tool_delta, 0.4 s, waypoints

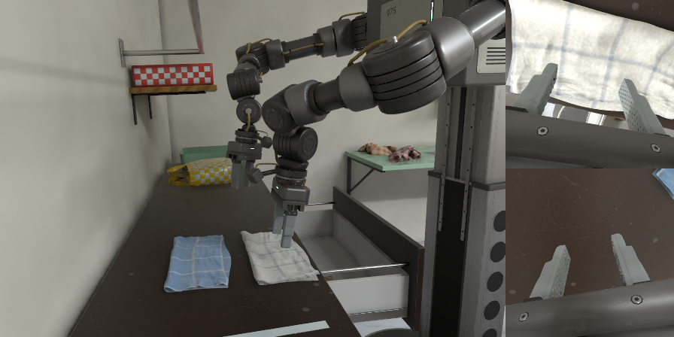R -44 250 998, -16 98 -6, -56 -14 -82, 48. L 52 306 737, -16 99 -3, -17 1 99, 70. Base. Camera 1162, -1 20 98, 100 4 0

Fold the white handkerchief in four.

R499499500500500500500 L511539501499500508500 B500500537
